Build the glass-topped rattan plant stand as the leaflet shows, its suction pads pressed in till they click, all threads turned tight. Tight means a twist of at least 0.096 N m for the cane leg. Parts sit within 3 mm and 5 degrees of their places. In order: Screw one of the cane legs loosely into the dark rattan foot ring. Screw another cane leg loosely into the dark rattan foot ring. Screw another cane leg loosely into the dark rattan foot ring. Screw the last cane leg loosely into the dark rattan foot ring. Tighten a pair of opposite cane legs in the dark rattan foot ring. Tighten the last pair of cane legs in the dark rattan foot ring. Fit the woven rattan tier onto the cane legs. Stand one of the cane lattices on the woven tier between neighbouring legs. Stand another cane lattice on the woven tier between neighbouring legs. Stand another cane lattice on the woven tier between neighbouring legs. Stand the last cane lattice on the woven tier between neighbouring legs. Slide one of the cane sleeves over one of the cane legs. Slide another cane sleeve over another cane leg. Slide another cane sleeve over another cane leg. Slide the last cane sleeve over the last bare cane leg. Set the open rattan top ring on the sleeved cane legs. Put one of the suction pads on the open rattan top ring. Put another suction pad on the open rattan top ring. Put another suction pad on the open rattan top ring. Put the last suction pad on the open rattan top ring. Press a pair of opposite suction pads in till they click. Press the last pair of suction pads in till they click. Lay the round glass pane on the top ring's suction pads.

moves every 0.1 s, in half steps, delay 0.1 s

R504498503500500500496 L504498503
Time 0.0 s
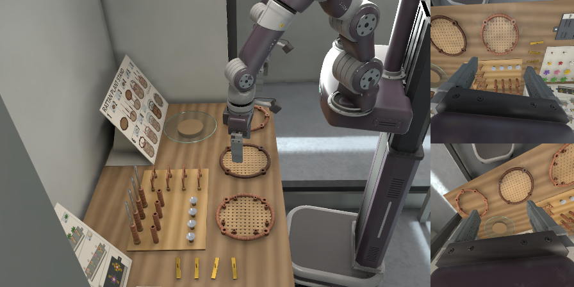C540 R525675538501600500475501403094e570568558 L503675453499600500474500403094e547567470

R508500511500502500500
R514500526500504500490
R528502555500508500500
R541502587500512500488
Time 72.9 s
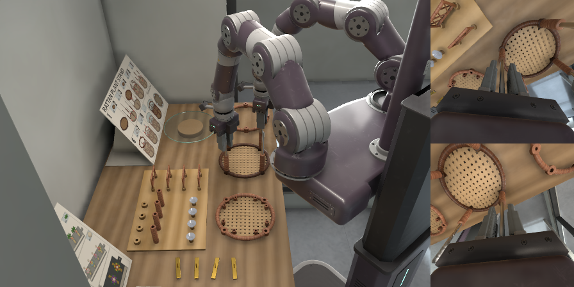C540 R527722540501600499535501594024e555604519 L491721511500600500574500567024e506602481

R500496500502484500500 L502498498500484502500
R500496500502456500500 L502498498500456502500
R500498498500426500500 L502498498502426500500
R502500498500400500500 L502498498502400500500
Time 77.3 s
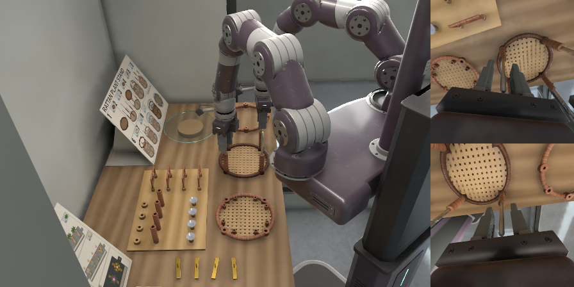C540 R526722540498600499491500600034e556603519 L491721510497600501538500592034e506601481

R504506501489436531500 L502504500505434535500
R504508501485442534500 L502508500502440539500
R500512500478442537500 L500512500499442542500
R498522500476448535500 L498522500495448542500
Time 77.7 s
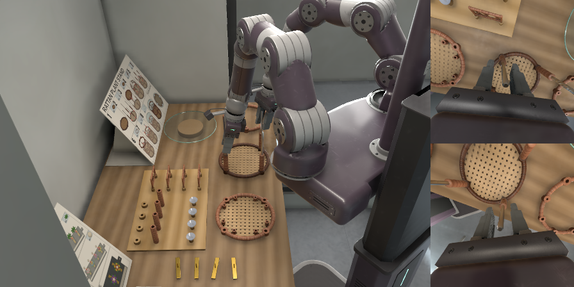C540 R527723539480597485446502584034e562605523 L491722510474597497491500600034e515604481

R498542500484470524500 L500542500496468528500
R500556500493490509500 L500556498
R498552498498498502500 L498552498
R501538496500500502466 L499538496502500500466
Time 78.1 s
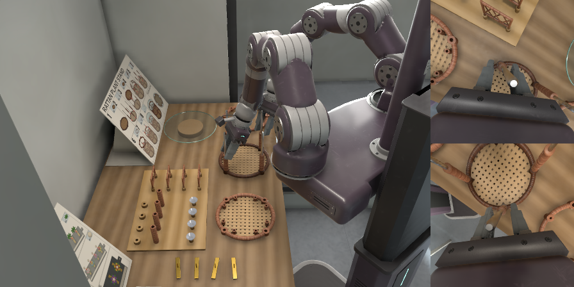C540 R526733540471591471431501572034e566618530 L491732511461591489472500596034e522617484

R501518496 L501518496
hold
hold
R500500500502502500500 L503504496500504500500
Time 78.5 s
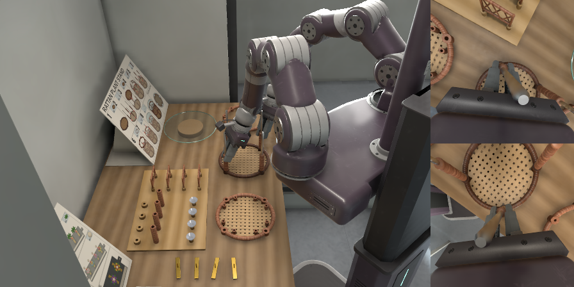C540 R526736539470591471431501572016e566623530 L491735511460591489472499596016e521621485

R500500500502510500500 L503504496500510500500
R500500500502520500500 L503504496500520500500
R500500500500532500500 L503504496500530498500
R500500500500538500500 L503504496498538498500
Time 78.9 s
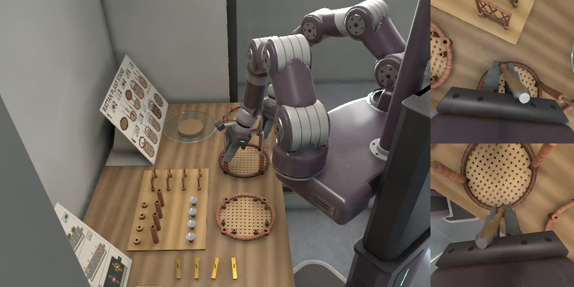C540 R526736539469591474437501577016e566622530 L491735511459591493480499598016e522621485

R500500500500542500500 L501504496498540500500
R500500500500540500500 L501504496500538500500
R500500500500532500500 L501504496500532498500
R500500500500522498500 L501504496498522498500
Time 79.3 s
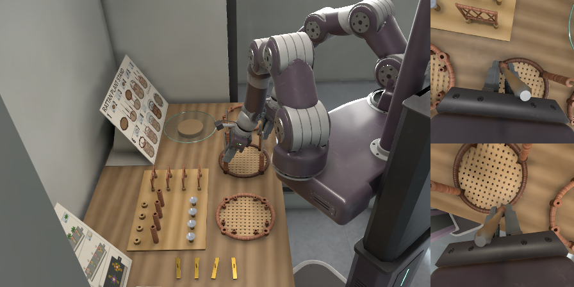C540 R527736539463591483459501591016e568621528 L491735511458591504506499600016e522620481

R498500500500512498500 L501504496498512500500
hold
hold
R498500500502502500518 L501502496500504498518
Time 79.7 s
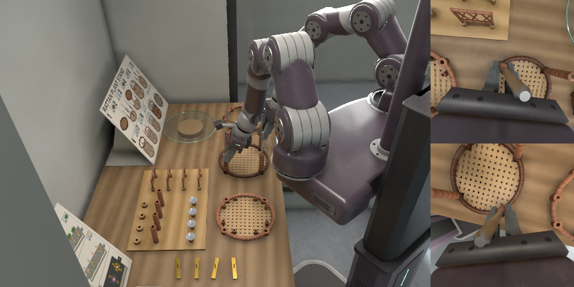C540 R527736539462591485465501594016e568620526 L491735511459591506512499599016e522619480

hold
L500500498500502500500
L500498498
R503492496 L500494498
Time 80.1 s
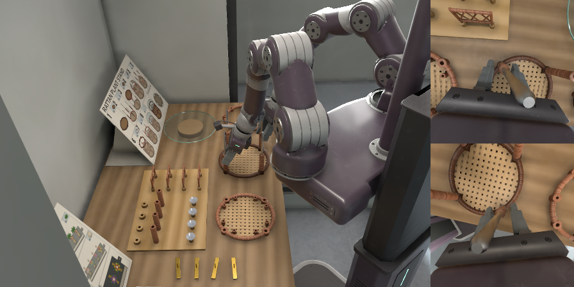C540 R526737540462592486466500594034e568620526 L491736511459591506514499599034e522619480

R503482496 L500482498
R500466498 L500466498
R500448498 L500448498
R501434496501500496500 L500434498499500496500
